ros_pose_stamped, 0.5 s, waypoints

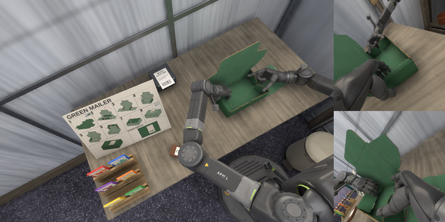R 493 -124 73, -10 99 -10, 100 10 -1, 64, tips 19 -6 124, 15 103 125, 6 43 74, -10 41 66, -21 39 60. L 509 79 43, 0 -2 -100, 8 100 -2, 52, tips 15 -20 125, 21 -87 126, 4 -85 125, -13 -79 122, -28 -75 110. Base. Camera 178 430 1008, 39 -8 -92, -44 -89 -11
right_pose: {position: {x: 0.4928, y: -0.1239, z: 0.0730}, orientation: {x: -0.502, y: -0.548, z: -0.447, w: 0.499}}
right_gripper: {position: 0.0637}
right_thumb: {thumb_x: 0.0187, thumb_y: -0.0058, thumb_z: 0.1240}
right_index: {index_x: 0.0152, index_y: 0.1026, index_z: 0.1247}
right_middle: {middle_x: 0.0063, middle_y: 0.0431, middle_z: 0.0742}
right_ring: {ring_x: -0.0098, ring_y: 0.0407, ring_z: 0.0664}
right_little: {little_x: -0.0213, little_y: 0.0389, little_z: 0.0599}
left_pose: {position: {x: 0.5088, y: 0.0792, z: 0.0435}, orientation: {x: -0.038, y: -0.999, z: 0.010, w: 0.001}}
left_gripper: {position: 0.0516}
left_thumb: {thumb_x: 0.0151, thumb_y: -0.0196, thumb_z: 0.1246}
left_index: {index_x: 0.0210, index_y: -0.0872, index_z: 0.1257}
left_middle: {middle_x: 0.0039, middle_y: -0.0852, middle_z: 0.1254}
left_ring: {ring_x: -0.0126, ring_y: -0.0790, ring_z: 0.1217}
left_little: {little_x: -0.0278, little_y: -0.0751, little_z: 0.1095}
base: {forward: 0.0000, left: 0.0000, turn_left: 0.000}

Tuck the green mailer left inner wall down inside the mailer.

right_pose: {position: {x: 0.4903, y: -0.1239, z: 0.0649}, orientation: {x: -0.499, y: -0.551, z: -0.450, w: 0.495}}
right_gripper: {position: 0.0666}
right_thumb: {thumb_x: 0.0039, thumb_y: -0.0056, thumb_z: 0.1219}
right_index: {index_x: 0.0132, index_y: 0.1102, index_z: 0.1215}
right_middle: {middle_x: 0.0061, middle_y: 0.0437, middle_z: 0.0737}
right_ring: {ring_x: -0.0098, ring_y: 0.0407, ring_z: 0.0658}
right_little: {little_x: -0.0212, little_y: 0.0389, little_z: 0.0600}
left_pose: {position: {x: 0.5100, y: 0.0881, z: 0.0330}, orientation: {x: -0.030, y: -1.000, z: 0.004, w: 0.000}}
left_gripper: {position: 0.0453}
left_thumb: {thumb_x: 0.0152, thumb_y: -0.0270, thumb_z: 0.1246}
left_index: {index_x: 0.0210, index_y: -0.0882, index_z: 0.1257}
left_middle: {middle_x: 0.0038, middle_y: -0.0851, middle_z: 0.1254}
left_little: {little_x: -0.0279, little_y: -0.0663, little_z: 0.1095}
base: {forward: 0.0001, left: 0.0001, turn_left: 0.000}
